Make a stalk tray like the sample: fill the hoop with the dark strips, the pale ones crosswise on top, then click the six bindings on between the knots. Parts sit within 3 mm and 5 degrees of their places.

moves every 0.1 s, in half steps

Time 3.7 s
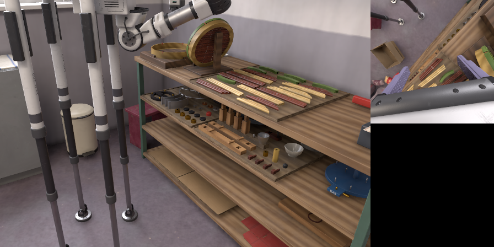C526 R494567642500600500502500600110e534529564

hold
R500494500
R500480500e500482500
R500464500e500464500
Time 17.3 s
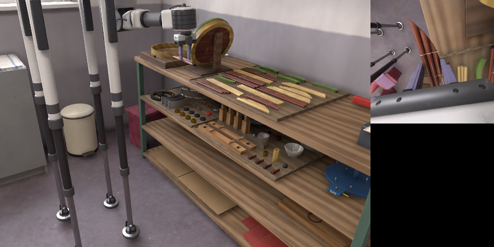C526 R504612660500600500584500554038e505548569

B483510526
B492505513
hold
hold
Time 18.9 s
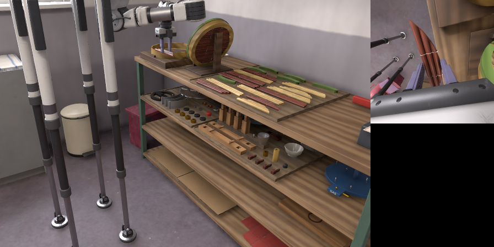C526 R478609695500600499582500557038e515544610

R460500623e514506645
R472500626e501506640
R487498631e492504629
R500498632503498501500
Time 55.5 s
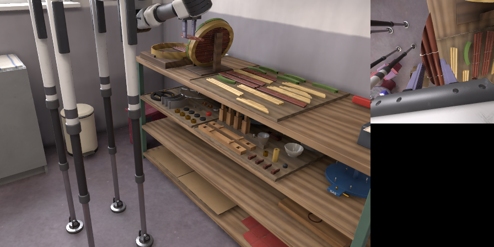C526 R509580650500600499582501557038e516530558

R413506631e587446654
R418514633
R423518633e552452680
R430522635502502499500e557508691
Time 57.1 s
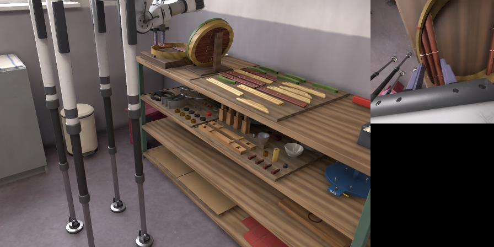C526 R467613752500600499582501558038e517541678

R505532511
hold
R503502501
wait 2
R500500504
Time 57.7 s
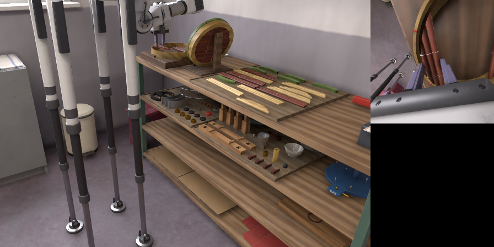C526 R467616752500600500582500557038e517543679

R499502509500502500500
R499506507
R499508503
R500514500
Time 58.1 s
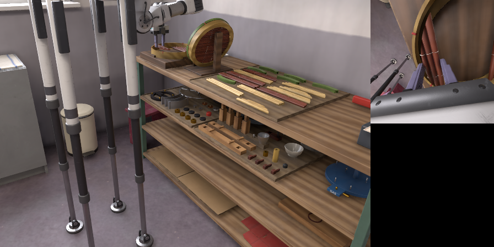C526 R467617754500600500583500556038e516544680

R500520500
R500532500
R499538503
R499538503
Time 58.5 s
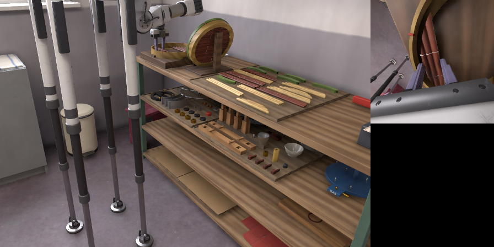C526 R467623754500600500583500556038e516547681

R500532500
R502522499
R500512500
R500506500
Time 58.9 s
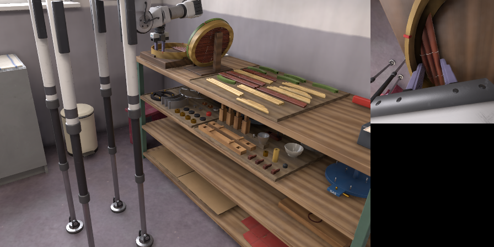C526 R467628754500600500583500556038e515550681

hold
hold
hold
R500500500500500500510
R500500500500500500504
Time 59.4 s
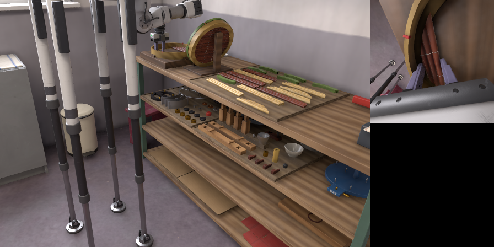C526 R467628754500600500583500556041e515550681

hold
hold
hold
hold
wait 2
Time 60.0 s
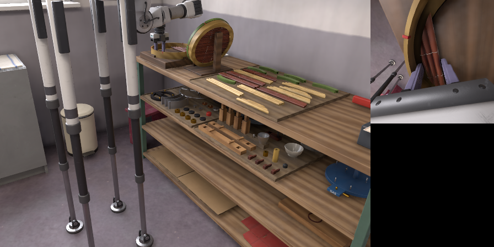C526 R467628754500600500583500556042e515550681

R500488500
R500474500
R503458501
R506450504
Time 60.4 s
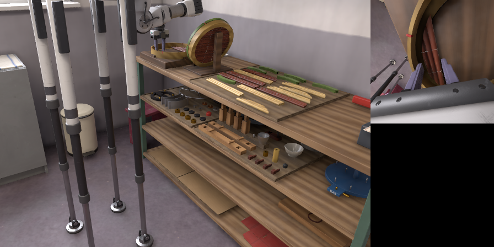C526 R467622754500600500583500556042e516547681

R506444504
R506444498500500500504
R508446473500502500500
R512450439500504500500
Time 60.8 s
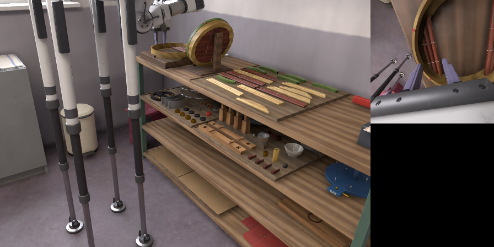C526 R469611751500600500583500556046e517541678

R518454406500514500500
R521458383500524500500
R526464373500536500500
R531466370498548501500
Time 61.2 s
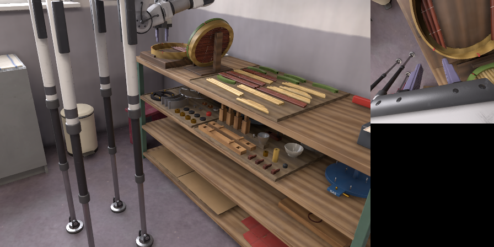C526 R473602728500600501592499539046e528533661

R536470371498558501500e543466383
R541472373498564501500e539474374
R546472375498566501500e538502367
R551472377496566502500e529506360
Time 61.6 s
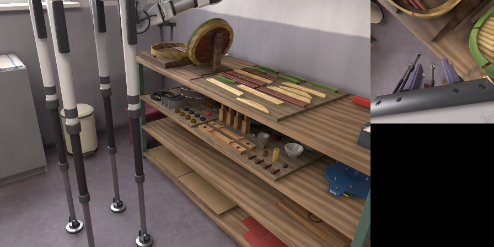C526 R481596702500600501600500496046e536528635

R558476379496566502500
R567478384498566501500
R575480389498566501500
R584482394498564501500
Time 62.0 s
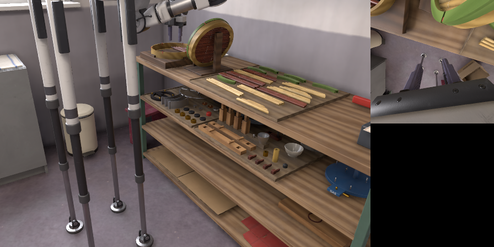C526 R495592679500600501588501453046e536526603

R595486405498564501500
R603490414498566501500e452510366
R614496429498566501500
R621502442499566498500
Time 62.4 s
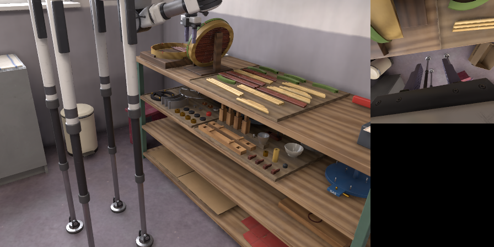C526 R516590663499600501558501419046e527528575

R627508456499566498500
R632510469499566498500
R637514485500564500500
R637518498500564500500
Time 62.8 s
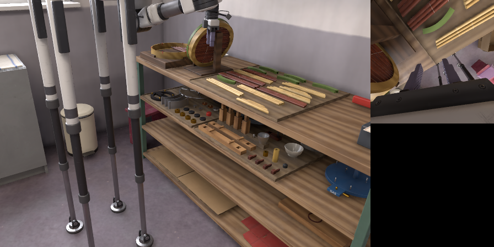C526 R542592657499600501517501401046e523528568

R638522508499566498500
R635526518499566498500
R632528528499564498500e541522563
R631530535499564498500
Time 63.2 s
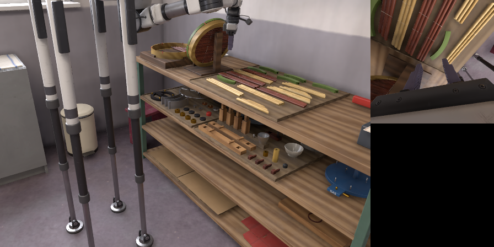C526 R566597659499600500477500403046e529531578

R629534540499566498500
R627540545499566498500
R622546549501562497500
R619552553501556497500
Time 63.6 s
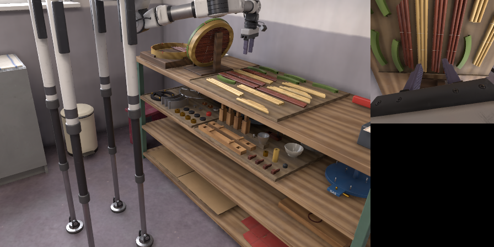C526 R591605667499600500437499422046e538537596

R613562553501546497500
R602572553499536498500
R580578543499522498500
R557574533501512497500
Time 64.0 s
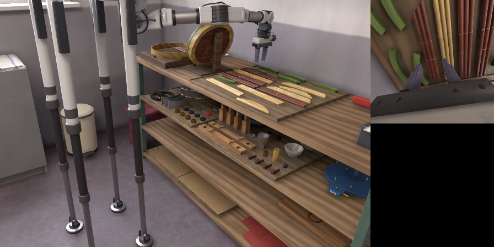C526 R612620677498600500419499442046e542550620

R532562519
R515544509
R503524503
R501510502499500498500
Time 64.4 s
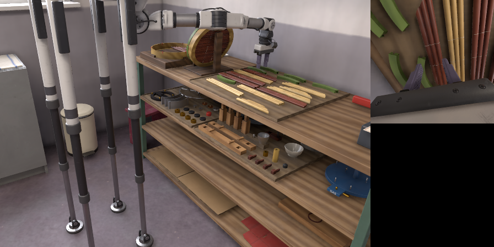C526 R615627679499600501418500443046e542556627

hold
hold
hold
R495504487
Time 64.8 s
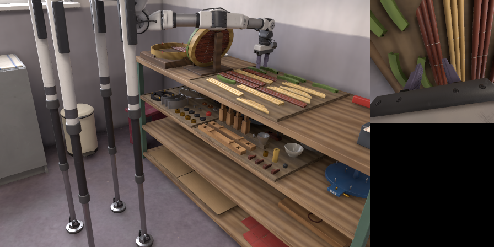C526 R615628679500600500418500443046e542556627

R492508475
R495516476
R496522491
R500532500
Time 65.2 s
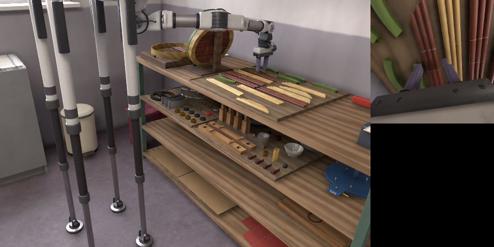C526 R613631675500600500418500443046e542557622

R500536500
R500530500
R500520500
hold
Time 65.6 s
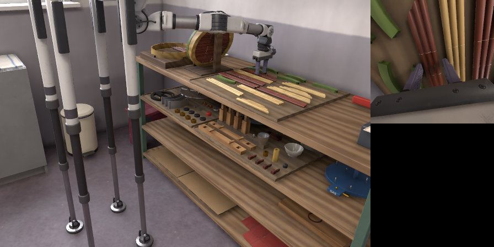C526 R613635675500600501418501443046e542559623

R500512500
R497512497498500501500
R493512494
hold
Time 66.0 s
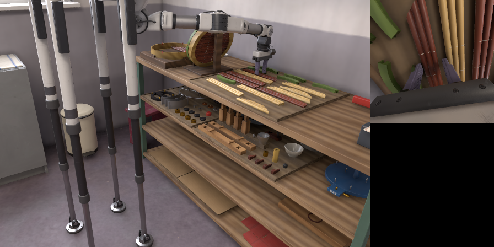C526 R613635675501600501418502443046e542559621

hold
R500512500
R503510503
R503512503
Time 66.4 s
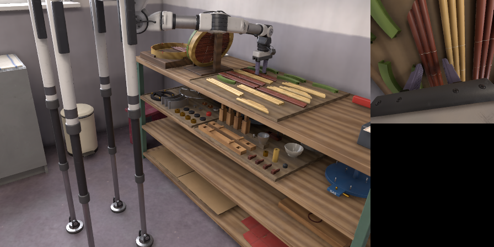C526 R613635675501600501418501443046e542559621

R500516500497500503483
hold
hold
hold
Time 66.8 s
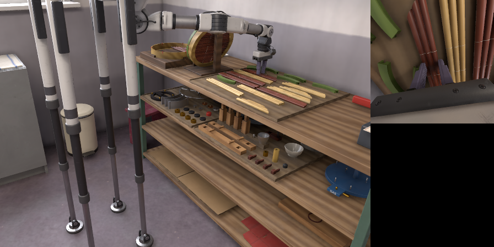C526 R613636675501600501418501442028e542560622

hold
R500512500498500501500
R500512500
hold
